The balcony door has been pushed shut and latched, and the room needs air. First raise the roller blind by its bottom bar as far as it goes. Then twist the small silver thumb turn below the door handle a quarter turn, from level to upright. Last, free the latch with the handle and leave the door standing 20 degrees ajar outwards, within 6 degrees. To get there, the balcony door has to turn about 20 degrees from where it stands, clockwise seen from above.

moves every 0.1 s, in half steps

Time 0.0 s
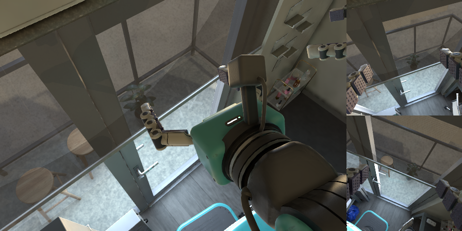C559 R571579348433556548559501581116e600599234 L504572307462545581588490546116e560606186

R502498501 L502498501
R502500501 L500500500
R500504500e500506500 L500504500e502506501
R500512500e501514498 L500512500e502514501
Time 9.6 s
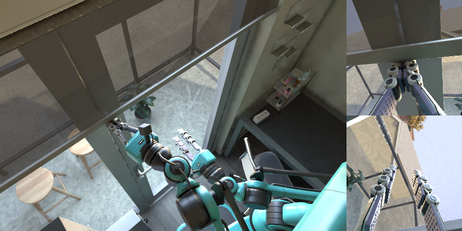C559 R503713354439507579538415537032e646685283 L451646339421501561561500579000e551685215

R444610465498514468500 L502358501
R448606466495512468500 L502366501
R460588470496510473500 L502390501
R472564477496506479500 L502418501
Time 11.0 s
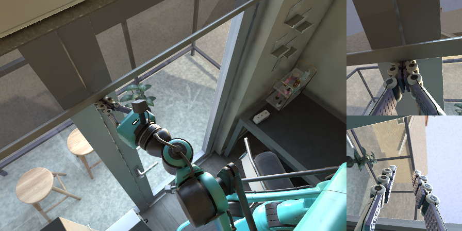C559 R492735347449521584522409536032e619677291 L451622339421500561561500579000e543680228

hold
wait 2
L502488501
L502484501
L502482501
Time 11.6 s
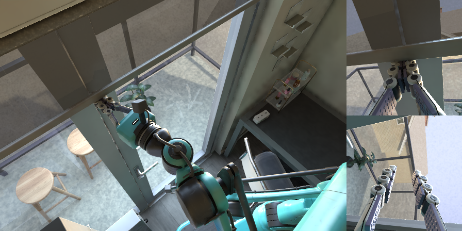C559 R492735347449521584522409536032e619677291 L451622339421500561561500579000e543679228

L502482501
L502482501
L502482501
L502482501
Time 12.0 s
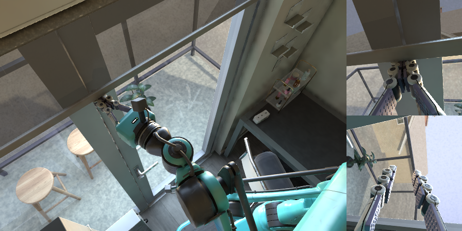C559 R492735347449521584522409536032e619677291 L451621339421500561561500579000e542679229

hold
L502484501
L502484501
L502482501
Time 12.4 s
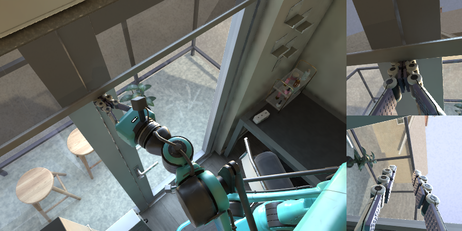C559 R492735347449521584522409536032e619677291 L451620339421500561561500579000e542679230

L502482501
L502478501
L503490500
hold
hold
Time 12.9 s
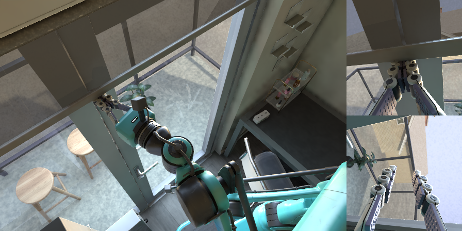C559 R492735347449521584522409536032e619677291 L451620339421500561561500579000e542679230

hold
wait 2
R495514493499502494500 L503506500
R487536487499504492500 L509522495
R473566476498504483500 L533546475
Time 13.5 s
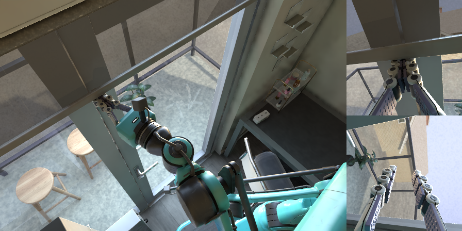C559 R492736347450522584521409536032e615677291 L451621339421500561561500579000e543679228

R463588470498506478500 L560552451500500500540
R458602463496506473500 L585548433500500500540
R456610462494506472500 L589538428500500500540
R455612464493506474500 L575528442500500500540
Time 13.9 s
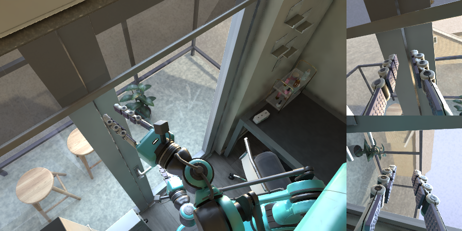C559 R484756341458530586508407536032e594678290 L464631329421500561561500579038e547685211

R455612466493506477500 L553520460500500500532
R457614468495504478500 L529508480
R458614469495502481500
R458614469494502482500
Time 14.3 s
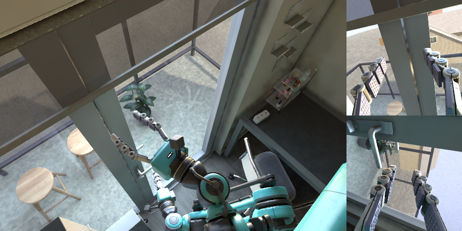C559 R475777335465537586496408538032e570686287 L470634324421500561561500579070e545689203

R459612472494502485500 L506496499
R459614472494500488500
R460614470496500489500
R463612470496498492500
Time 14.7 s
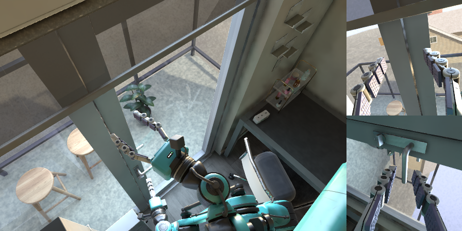C559 R467798330469542585489409540032e551700283 L471634324421500561561500579070e545689203

R466608472497498495500
R473588476497498497500
R479564481497498497500
R490534490498498499500
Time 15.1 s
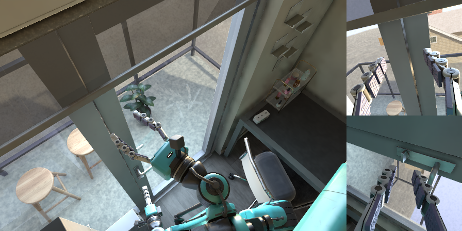C559 R462816325469543585486410541032e539713280 L470634324421500561561500579070e545689203

R497512495
R501500498
hold
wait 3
L508496499
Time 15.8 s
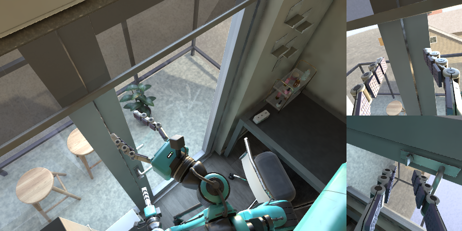C559 R461818325469544584485410541032e538715280 L471633324421500561561500579070e545689203

hold
hold
hold
R498502512502498501500
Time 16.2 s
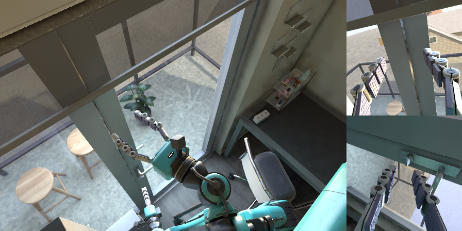C559 R461818325469544584485410541032e538715280 L471633324421500561561500579070e544689203

R495508529504496501497
R487516554509492505500
R482522573513488506496
R481524575513488506500
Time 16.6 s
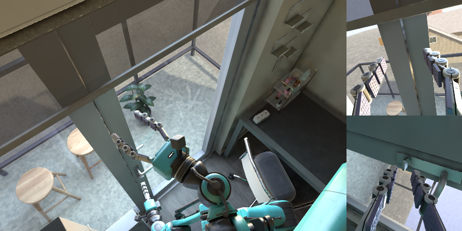C559 R458822335463538585485407535028e535719284 L471633324421500561561500579070e544689203

R481522565509492505500
R484516549506494502500
R487512538
R489510532
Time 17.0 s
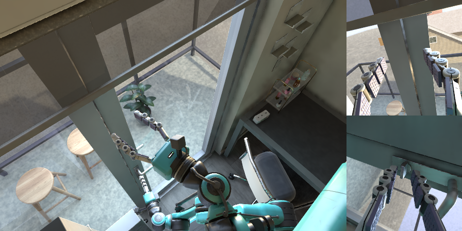C559 R455825344460534585485406531028e531725290 L471633324421500561561500579070e544689203

R491508527
R495502516
hold
R500496500
hold
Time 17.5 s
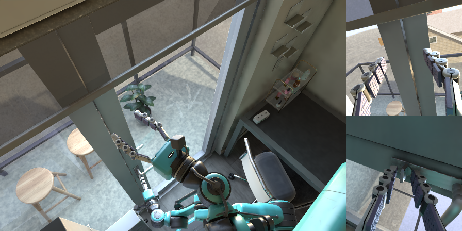C559 R453826347460534585485406531028e530726292 L471633324421500561561500579070e544689203

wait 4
R500498500
hold
hold
R501498498501500498472
R501496498503498493500
R503496500509492479500
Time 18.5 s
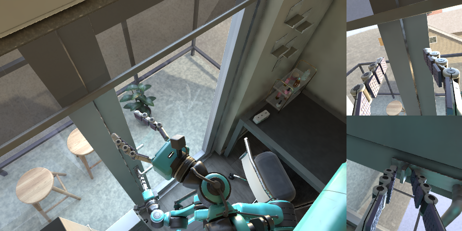C559 R453826347460534585484406530027e530727292 L471633324421500561561500579070e544689203

R503496500519484461500
R503502500529474436500
R503502500538464412500
R503502500544460397500
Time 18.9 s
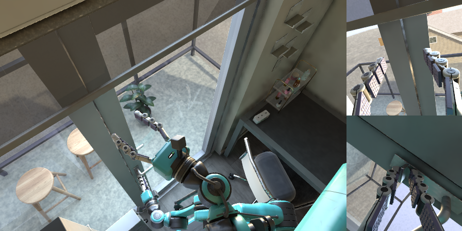C559 R453826347459532585450414509018e530727292 L471633323421500561561500579070e544689203

R502500501548458390500
R501494498549456391500
R503496500547458394500
R502496501541464407500
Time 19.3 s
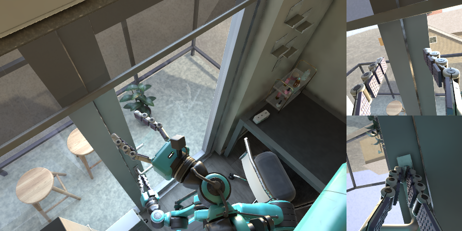C559 R453826346459534585411466470011e530727292 L471633324421500561561500579070e544689203

R500496503533472427500
R500496503521484455500
hold
hold
